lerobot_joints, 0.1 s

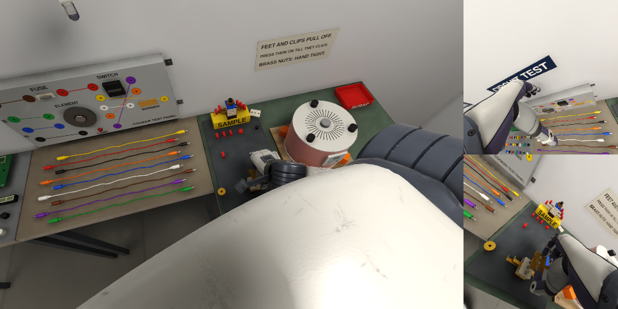R joints -29 48 -23 135 -11 -71 71, 304 -269 878, 0 0 -100, 95 -31 0, 23, tips 17 21 107, 17 73 107, 7 45 63, -10 43 56, -22 42 51. L joints 99 7 -69 76 59 -98 61, 624 -35 1322, 0 0 -100, -100 0 0, 96, tips 15 12 123, 21 -106 124, 4 -106 125, -13 -107 122, -28 -104 102. Torso joints 829. Base. Head -34 60. Camera 105 -37 1523, 41 -28 -87, -56 -83 0
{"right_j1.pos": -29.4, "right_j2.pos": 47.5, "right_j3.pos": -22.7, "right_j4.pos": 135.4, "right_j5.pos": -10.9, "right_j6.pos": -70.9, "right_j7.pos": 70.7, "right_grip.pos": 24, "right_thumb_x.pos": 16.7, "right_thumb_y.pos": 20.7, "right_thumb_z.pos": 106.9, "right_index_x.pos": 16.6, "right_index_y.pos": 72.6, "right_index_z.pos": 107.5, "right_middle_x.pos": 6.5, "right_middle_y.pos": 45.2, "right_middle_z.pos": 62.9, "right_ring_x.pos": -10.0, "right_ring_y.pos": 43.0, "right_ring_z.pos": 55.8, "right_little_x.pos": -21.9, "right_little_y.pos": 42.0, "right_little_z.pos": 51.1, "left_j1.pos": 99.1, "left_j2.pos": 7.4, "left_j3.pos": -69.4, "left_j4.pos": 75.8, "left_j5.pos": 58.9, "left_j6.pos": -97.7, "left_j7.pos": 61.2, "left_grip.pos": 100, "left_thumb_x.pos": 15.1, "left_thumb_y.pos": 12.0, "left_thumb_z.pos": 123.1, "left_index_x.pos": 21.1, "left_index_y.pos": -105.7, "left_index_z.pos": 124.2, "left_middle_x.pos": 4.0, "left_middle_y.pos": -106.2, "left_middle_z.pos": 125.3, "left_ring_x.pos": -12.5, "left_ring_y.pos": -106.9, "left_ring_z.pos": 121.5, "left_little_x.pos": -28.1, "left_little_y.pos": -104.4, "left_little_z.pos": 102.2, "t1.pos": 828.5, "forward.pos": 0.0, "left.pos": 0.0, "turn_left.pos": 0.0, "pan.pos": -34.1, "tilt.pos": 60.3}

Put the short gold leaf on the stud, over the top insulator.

{"right_j1.pos": -29.7, "right_j2.pos": 46.6, "right_j3.pos": -23.5, "right_j4.pos": 135.0, "right_j5.pos": -12.0, "right_j6.pos": -70.9, "right_j7.pos": 70.8, "right_grip.pos": 8, "right_thumb_x.pos": 17.4, "right_thumb_y.pos": 34.9, "right_thumb_z.pos": 102.2, "right_index_x.pos": 18.7, "right_index_y.pos": 58.2, "right_index_z.pos": 101.9, "right_middle_x.pos": 6.6, "right_middle_y.pos": 44.5, "right_middle_z.pos": 62.7, "right_ring_x.pos": -10.1, "right_ring_y.pos": 43.2, "right_ring_z.pos": 55.6, "right_little_x.pos": -21.5, "right_little_y.pos": 42.0, "right_little_z.pos": 51.2, "left_j1.pos": 99.1, "left_j2.pos": 7.4, "left_j3.pos": -69.5, "left_j4.pos": 75.7, "left_j5.pos": 58.9, "left_j6.pos": -97.6, "left_j7.pos": 61.2, "left_grip.pos": 100, "left_thumb_x.pos": 15.1, "left_thumb_y.pos": 12.0, "left_thumb_z.pos": 123.1, "left_index_x.pos": 21.1, "left_index_y.pos": -105.7, "left_index_z.pos": 124.2, "left_middle_x.pos": 4.0, "left_middle_y.pos": -106.2, "left_middle_z.pos": 125.3, "left_ring_x.pos": -12.5, "left_ring_y.pos": -106.9, "left_ring_z.pos": 121.5, "left_little_x.pos": -28.1, "left_little_y.pos": -104.4, "left_little_z.pos": 102.2, "t1.pos": 828.6, "forward.pos": 0.0, "left.pos": 0.1, "turn_left.pos": 0.0, "pan.pos": -34.2, "tilt.pos": 60.2}
